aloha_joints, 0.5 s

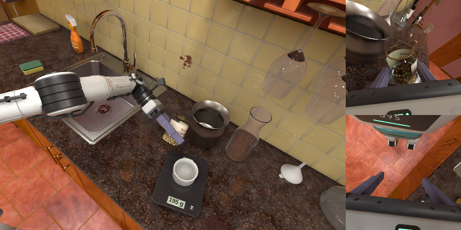R joints 132 4 -85 88 -48 97 -91, 300 54 304, 0 0 -100, 0 100 0, 128. L joints 107 16 127 72 117 89 -78, 621 468 118, 76 -48 -44, -9 -75 66, 70. Torso joints 369. Camera 565 48 677, 3 69 -73, 99 9 12
[1.872, 0.285, 2.208, 1.259, 2.044, 1.550, -1.354, 0.55, 2.303, 0.066, -1.490, 1.540, -0.838, 1.696, -1.589, 1.00, 0.369]

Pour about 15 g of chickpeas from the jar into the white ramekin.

[1.895, 0.170, 2.319, 1.296, 1.960, 1.612, -1.142, 0.51, 2.304, 0.067, -1.490, 1.540, -0.838, 1.695, -1.589, 1.00, 0.369]
